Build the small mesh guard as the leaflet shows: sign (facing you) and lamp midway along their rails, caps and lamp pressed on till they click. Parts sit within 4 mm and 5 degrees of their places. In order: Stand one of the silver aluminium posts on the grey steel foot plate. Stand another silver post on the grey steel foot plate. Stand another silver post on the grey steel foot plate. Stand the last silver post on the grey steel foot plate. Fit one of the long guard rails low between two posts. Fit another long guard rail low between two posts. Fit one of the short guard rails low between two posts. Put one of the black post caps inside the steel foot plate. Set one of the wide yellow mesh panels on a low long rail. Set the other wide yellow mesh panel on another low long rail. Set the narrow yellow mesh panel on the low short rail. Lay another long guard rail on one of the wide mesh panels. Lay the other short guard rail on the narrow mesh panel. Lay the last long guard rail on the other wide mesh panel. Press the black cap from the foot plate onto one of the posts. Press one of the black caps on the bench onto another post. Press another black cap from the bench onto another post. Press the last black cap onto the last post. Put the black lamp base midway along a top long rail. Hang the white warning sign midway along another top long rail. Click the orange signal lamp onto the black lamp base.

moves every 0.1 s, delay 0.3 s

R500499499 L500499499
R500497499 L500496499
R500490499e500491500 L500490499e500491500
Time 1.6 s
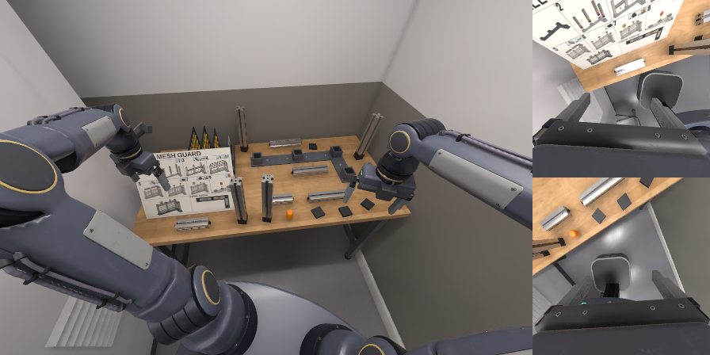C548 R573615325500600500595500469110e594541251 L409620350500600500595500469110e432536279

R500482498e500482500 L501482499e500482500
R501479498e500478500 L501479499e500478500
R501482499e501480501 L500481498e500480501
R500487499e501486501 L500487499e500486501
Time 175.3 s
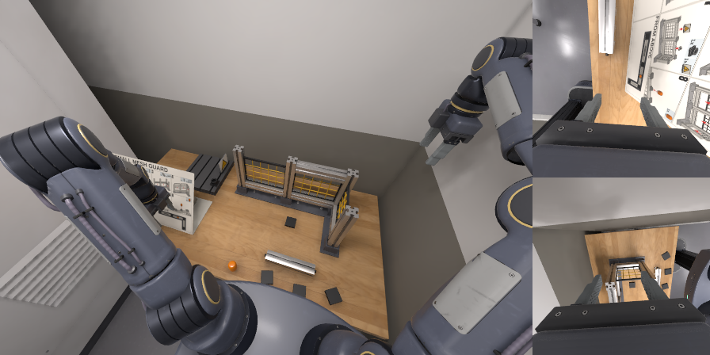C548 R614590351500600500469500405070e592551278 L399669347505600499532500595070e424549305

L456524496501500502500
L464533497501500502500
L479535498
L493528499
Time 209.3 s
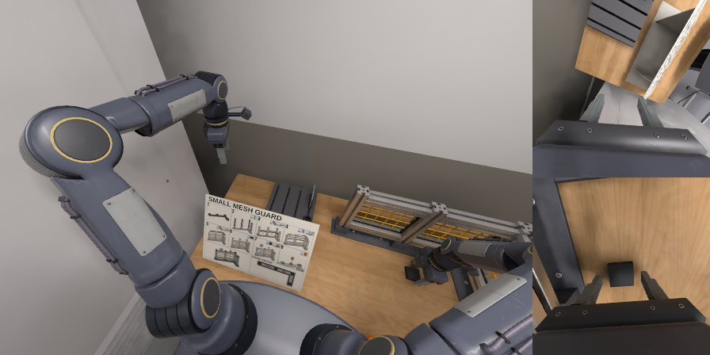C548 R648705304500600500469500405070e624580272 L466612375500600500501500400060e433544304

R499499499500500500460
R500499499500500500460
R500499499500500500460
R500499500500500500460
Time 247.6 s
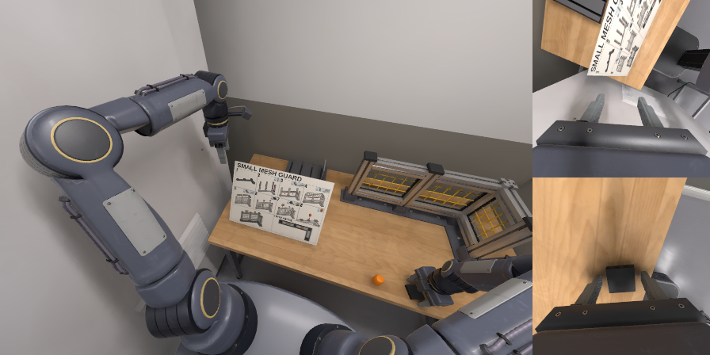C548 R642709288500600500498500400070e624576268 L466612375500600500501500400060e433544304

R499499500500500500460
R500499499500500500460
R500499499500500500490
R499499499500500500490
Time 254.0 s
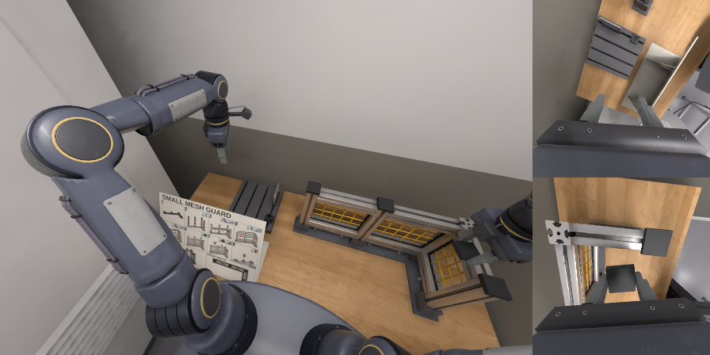C548 R634629297499600500487500401047e590538242 L466612375500600500501500400060e433544304

R534498533500507500500
R530505528501506500500
R518514517501504499500
R507519506
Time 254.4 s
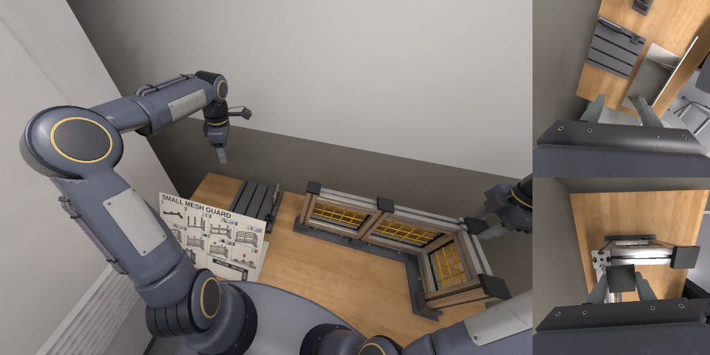C548 R652625315499600500474499403047e598545259 L466612375500600500501500400060e433544304

R500513500
hold
hold
hold
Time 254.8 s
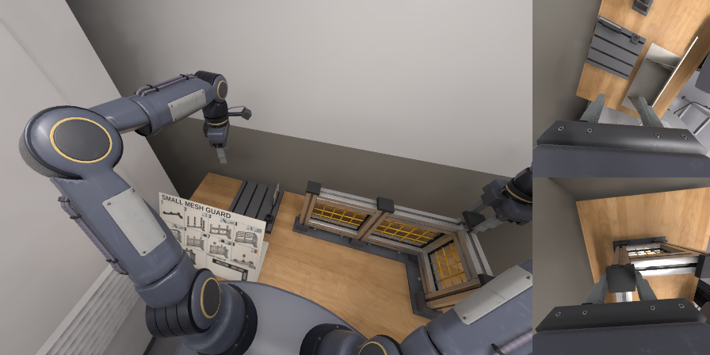C548 R659632321499600500469500405047e604553268 L466612375500600500501500400060e433544304

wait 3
R500502498
R500506498
R500508498
R500508499
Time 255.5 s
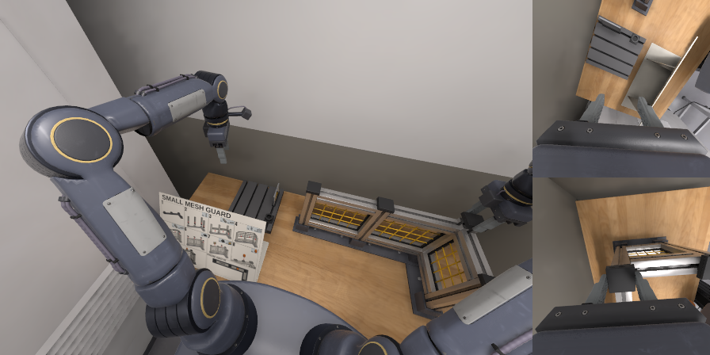C548 R659632321500600500469500405047e604553269 L466612375500600500501500400060e433544304

R500508499
R500507499500500501500
R500505499
R499502499
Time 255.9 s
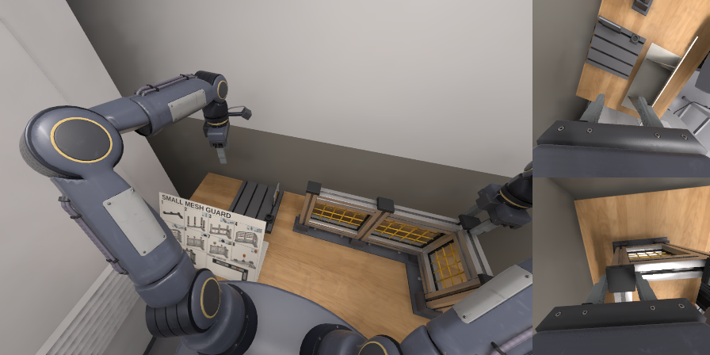C548 R659636321500600500469500405047e604554269 L466612375500600500501500400060e433544304

hold
hold
R500505499
R500508499500500500500
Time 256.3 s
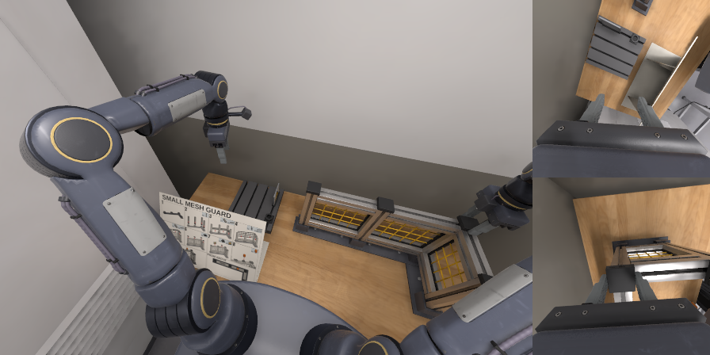C548 R660637321499600500469500405047e605555270 L466612375500600500501500400060e433544304

R499512498
R499514498
R500514499
hold
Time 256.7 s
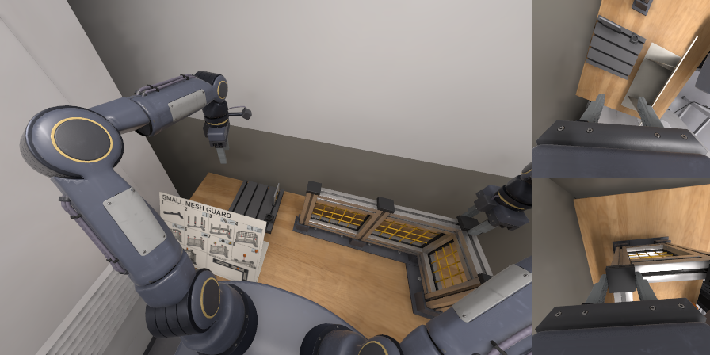C548 R660637321499600501469501405047e606555270 L466612375500600500501500400060e434544304

hold
R501509498
R501505498
R500500498
R499496498
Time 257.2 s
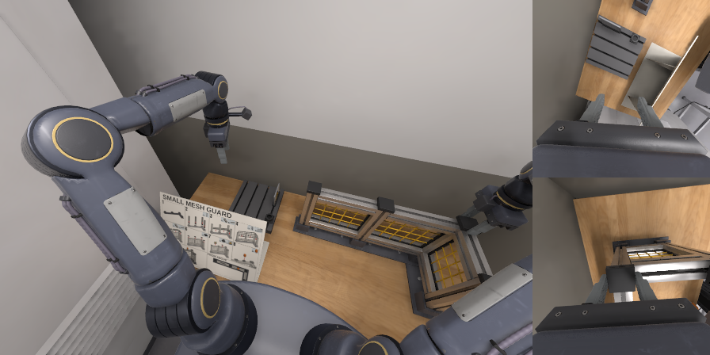C548 R660637321500600500469500405047e606555270 L467612375500600500501500400060e434544305

R499495498
hold
hold
hold
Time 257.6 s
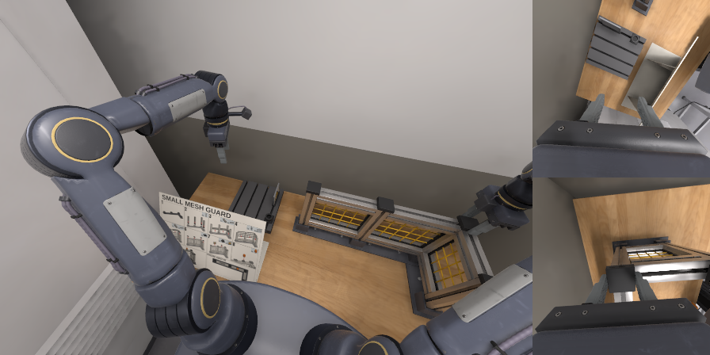C548 R659637321499600500469500405047e605555269 L466612375500600500501500400060e433544304

hold
R499500499
R499502499500500500523
R499502499
hold
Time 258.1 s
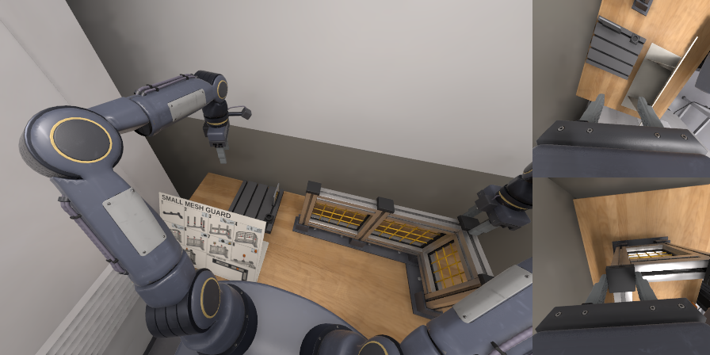C548 R659636320499600501469500405047e605554269 L466612375500600500501500400060e433544304

hold
hold
hold
hold
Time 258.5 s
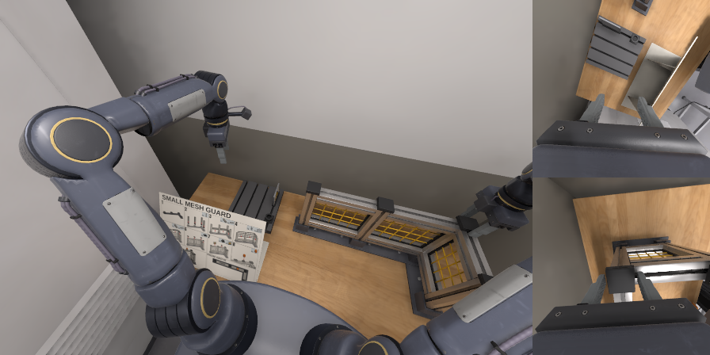C548 R659637321499600501469500405064e605555269 L466612375500600500501500400060e433544304

hold
R498482500 L482500498500495500500
R493467501500500500495 L463500496500490500500
R475470504 L451499495500487500500
R458484509 L448499495500487500500
R448493513 L453500496500488500500
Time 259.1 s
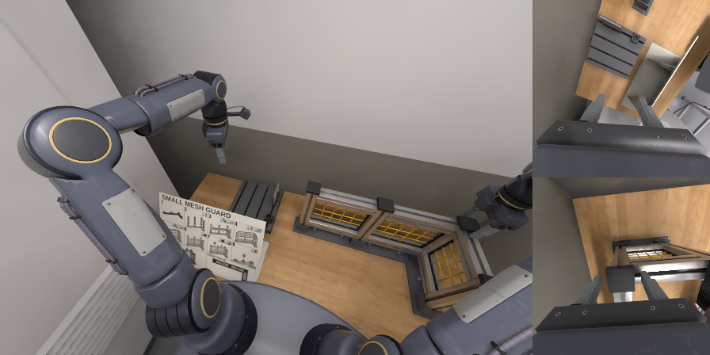C548 R659635321499600501469500405070e604554269 L463612375500600500504500400060e432543303

R447497514 L465500497500491500500
R448498513e485489494 L482499498500495500500
R448499513e487491495 L494499499500498500500
R447499513500500500500
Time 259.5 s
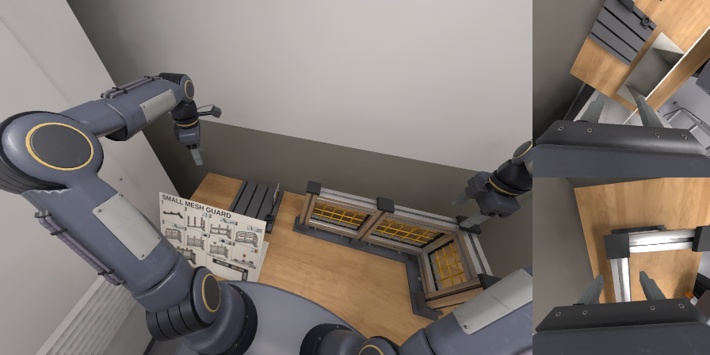C548 R644626325499600501469500405065e597547265 L443612373500600500523500403060e430542297

R446499513
R448498512
R447499513
R448499513
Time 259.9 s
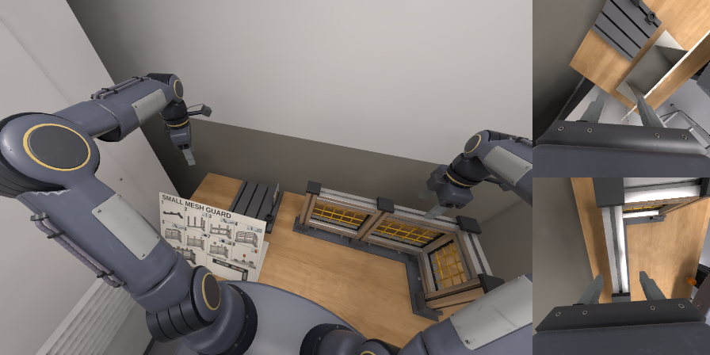C548 R621626331499600500469500405065e590542263 L438612373500600500528500404060e429542296

R447499512
R447499512
R448499513500499500500
R448499513
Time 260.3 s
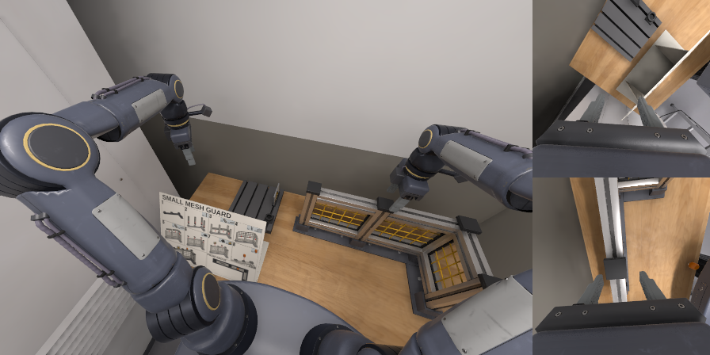C548 R598626337500600500469500405065e584540265 L438612373500600500528500404060e429542296

R447499513
R448499512
R449498512
R449498512
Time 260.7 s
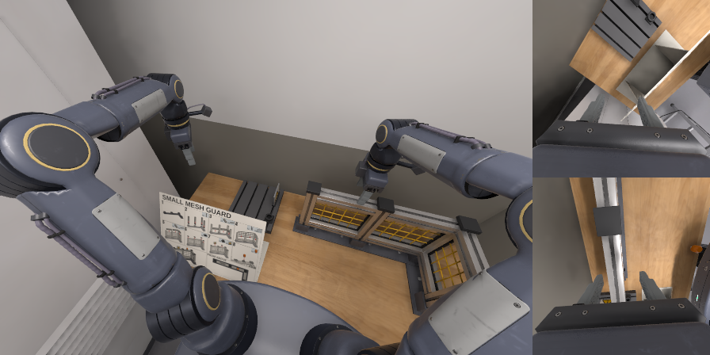C548 R575625343500600500470500405065e577540269 L438612373500600500528500404060e429542296

R448499513
R448499513
R449500513
R449503512
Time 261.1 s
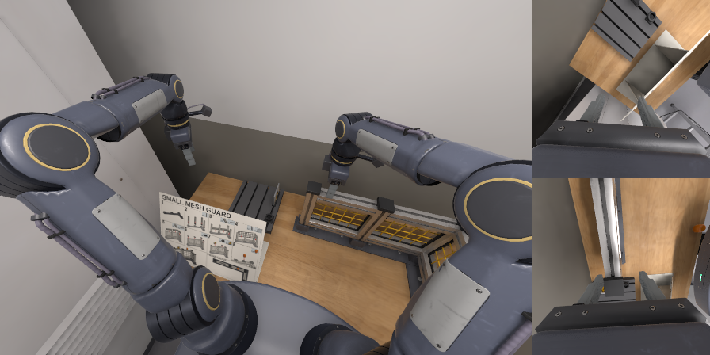C548 R552625349500600500470500405065e567541276 L438612373500600500528500404060e429542296

R450507511e474516521
R452516511
R458526511
R467535508
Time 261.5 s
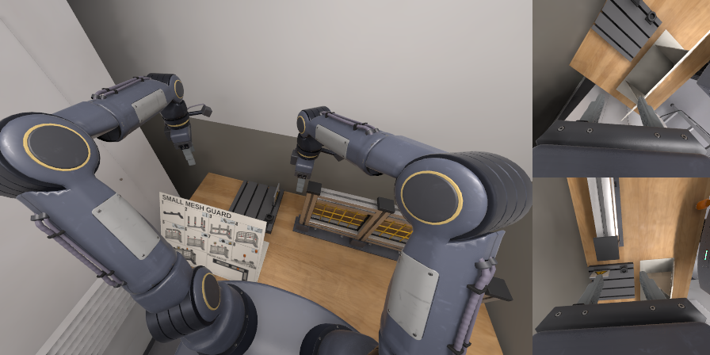C548 R529626356500600500470500405065e555546284 L438612373500600500528500404060e430542296

R475543506
R484549503 L501499498
R492552501
R498552500
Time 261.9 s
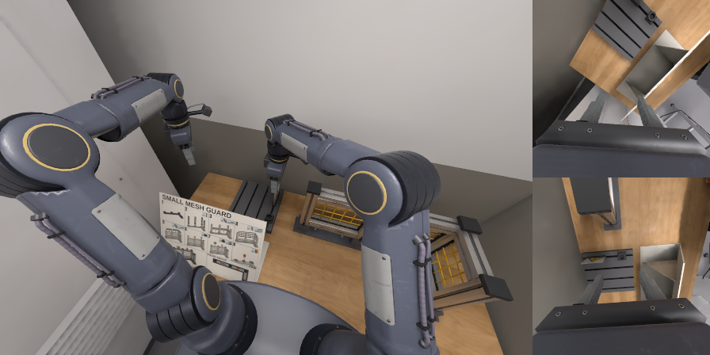C548 R510636361500600500470500405065e544554293 L438612373500600500528500404060e430542296

R501552499
R501554499
R501551499
R501542499e496524514
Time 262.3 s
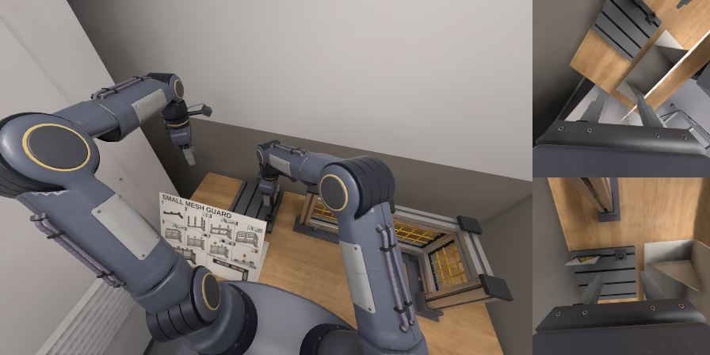C548 R505659362500600500470500405065e538563301 L438612373500600500528500404060e430542296

R501532499e498520511
R501515499e499511506
R500504498
hold
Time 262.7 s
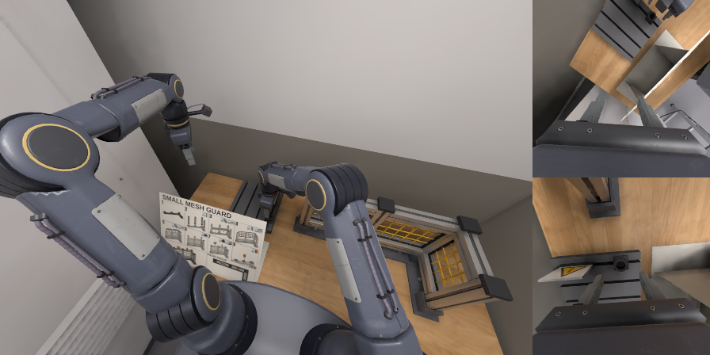C548 R506681362500600500470500405065e535575307 L438612373500600500528500404060e430542295

hold
hold
hold
R501499499
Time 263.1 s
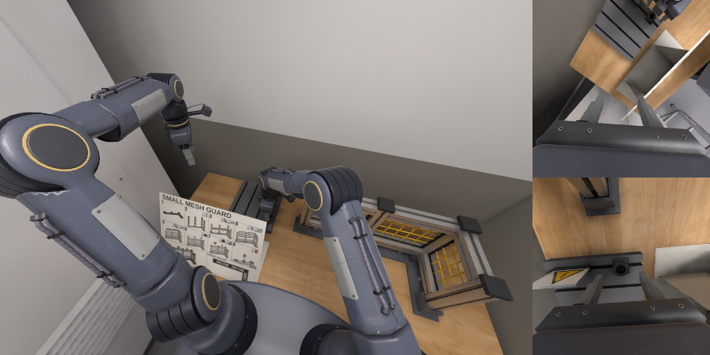C548 R505686362500600500470500405065e535577309 L438612373500600500528500404060e430542295

R502499499 L502499499
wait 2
R501499499 L501499498
hold
R501500499
R500510499
R500520499
R501525499
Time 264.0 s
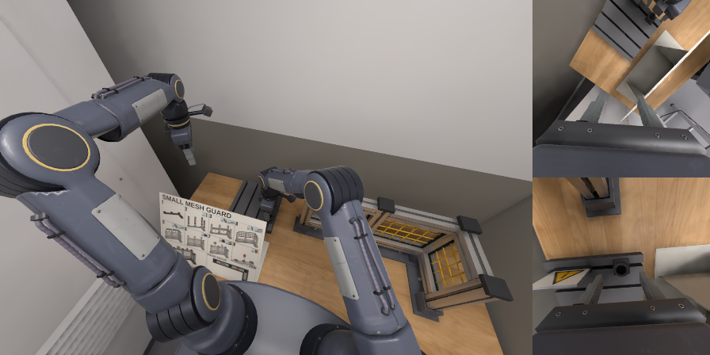C548 R506686362500600500470500405065e535577309 L439612373500600500528500404060e430542296

R501525499
R501521499
R501516499
R500508499
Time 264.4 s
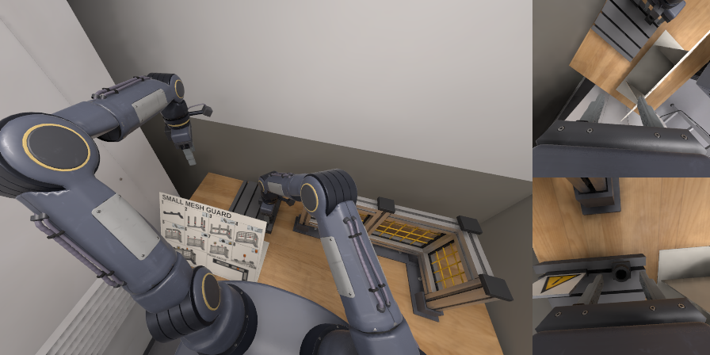C548 R506693362500600500470500405065e534582311 L439612373500600500528500404060e430542296

hold
hold
R501499499500500500460
R501499499500500500460
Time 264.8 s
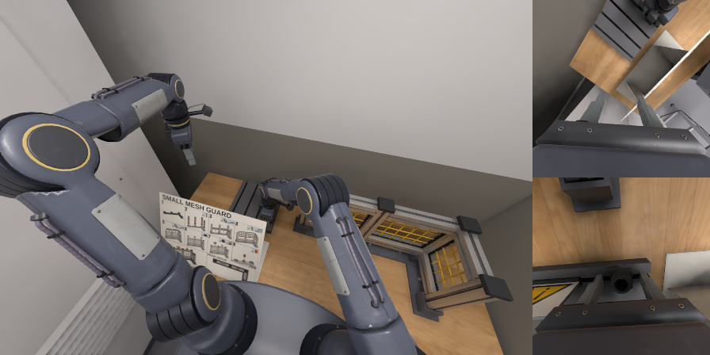C548 R506701362500600500470500405065e533587312 L439612373500600500528500404060e430542295

R501499499500500500460
hold
R500499499500500500460
R500499499500500500460
hold
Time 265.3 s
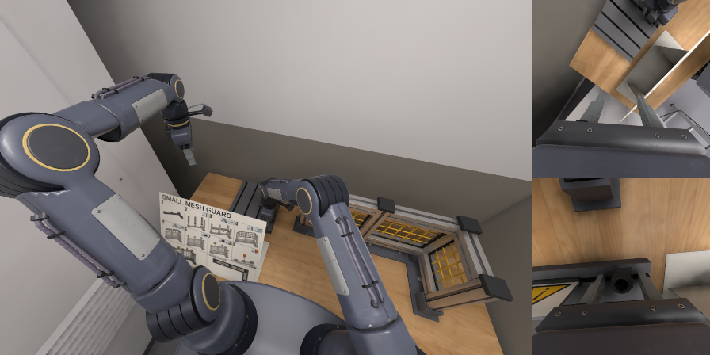C548 R506701362500600500470500405052e533587312 L439612373500600500528500404060e430542296

hold
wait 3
R501482499
R501464499
R500452498
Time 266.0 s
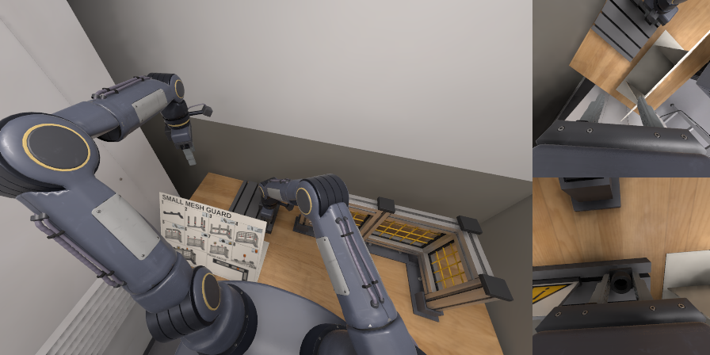C548 R506701362500600500470500405039e533587312 L439612373500600500528500404060e430542296

R500448498
R501446499e510470486
R501446499e510473486
R501447499e508476486
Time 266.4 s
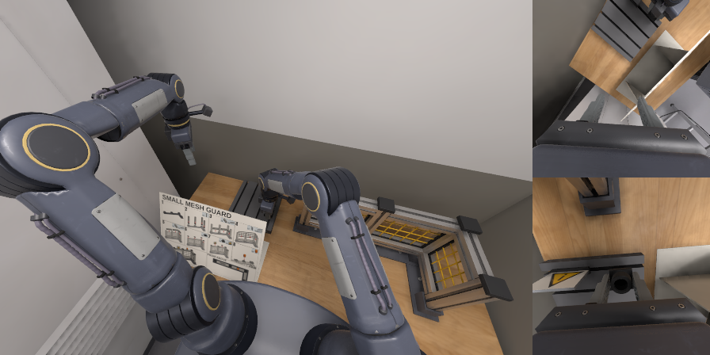C548 R506685362500600500470500405039e534578309 L439612373500600500528500404060e430542296

R500447498e507478485
R501445498500499500500e508479485
R505446497500498500500
R512448496500496500500
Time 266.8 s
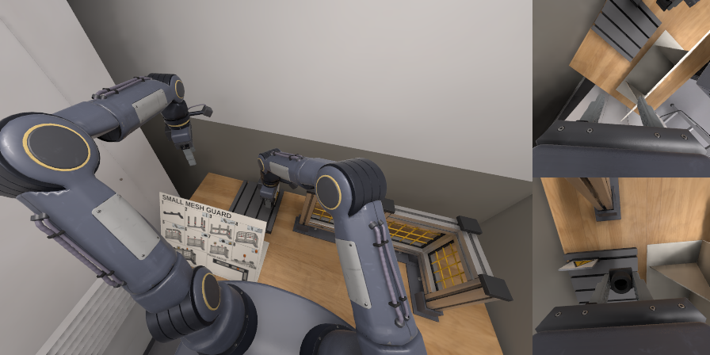C548 R506662362500600500470500405039e538566302 L439612373500600500528500404060e430542296

R519452495500494500500
R529458492500490499500
R537467489500487499500
R545475488500484500500
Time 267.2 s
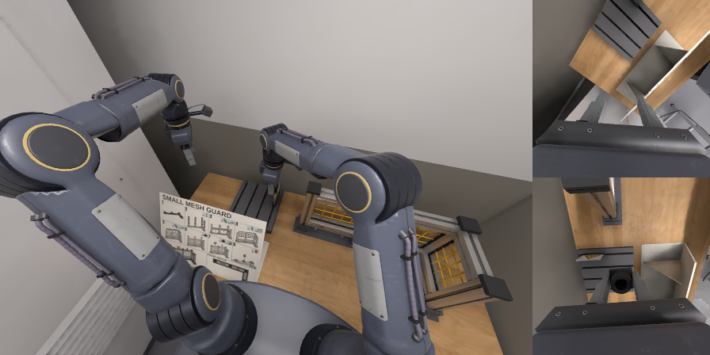C548 R508642361500600500473500404039e543556295 L439612373500600500528500404060e430542296

R548484487499483500500
R551491486499482500500
R551496486500482500500
R552499486500482500500
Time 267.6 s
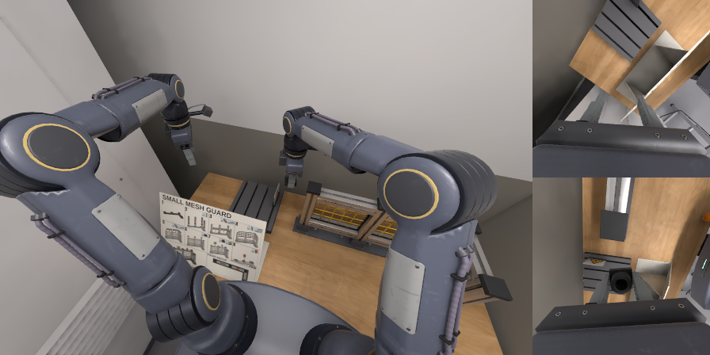C548 R526626357500600501495501400039e554548287 L439612373500600500528500404060e430542296

R551499486500482499500
R551499486500482499500
R551499486500482500500
R551499486500482500500
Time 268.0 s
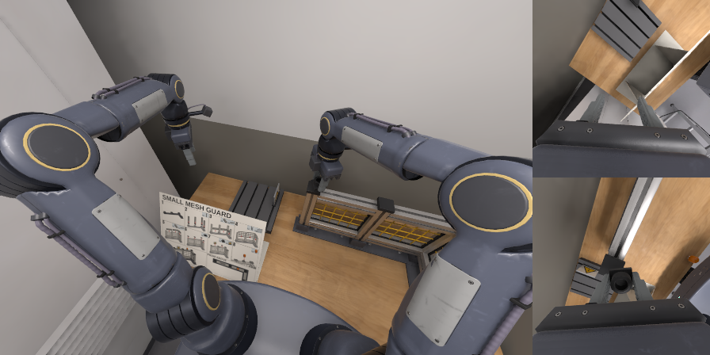C548 R548624351500600500523500403039e568543279 L439612373500600500528500404060e429542296

R551499486500482500500
R552499486500482499500
R552499486499482499500
R550499486499482500500
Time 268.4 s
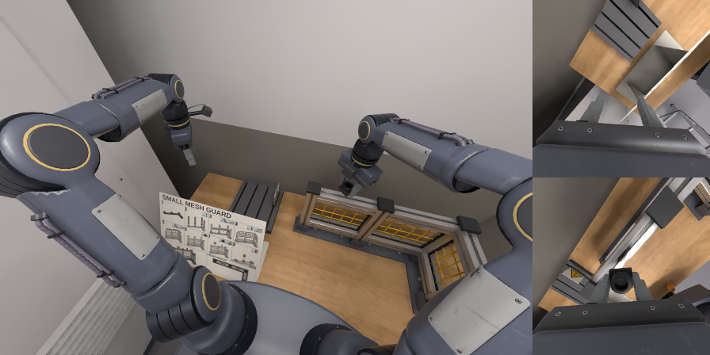C548 R571624346500600501549501413039e579542272 L439612373500600500528500404060e429542296

R551499486500481500500
R551499486501481500500e519505489
R552499486500482499500
R552499486500482499500
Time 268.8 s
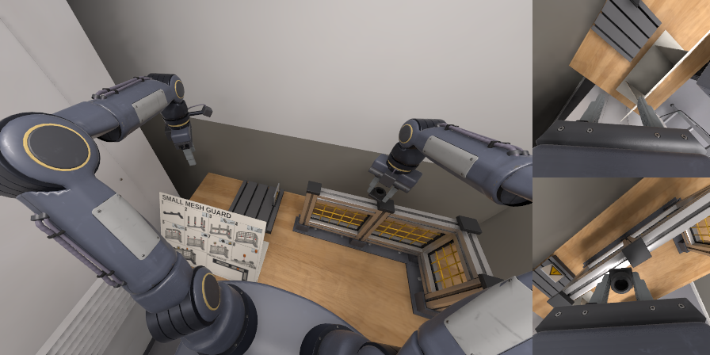C548 R593624340500600500571500429039e587542266 L439612373500600500528500404060e429542296

R552500486500482500500
R549504487500483500500
R544510488500484499500
R528518492500489499500
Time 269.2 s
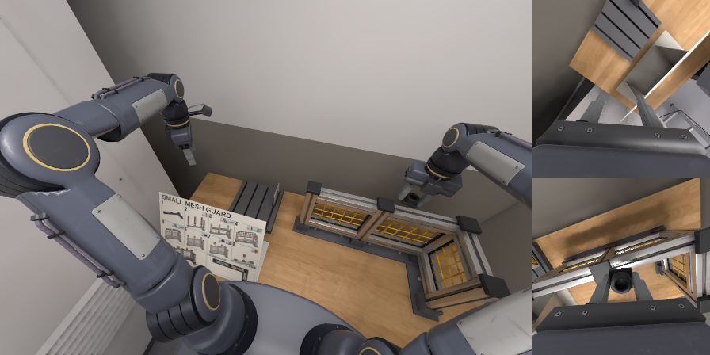C548 R616624334500600500588500452039e594544261 L438612373500600500528500404060e429542296

R511522496
R502515498
R500505499
hold
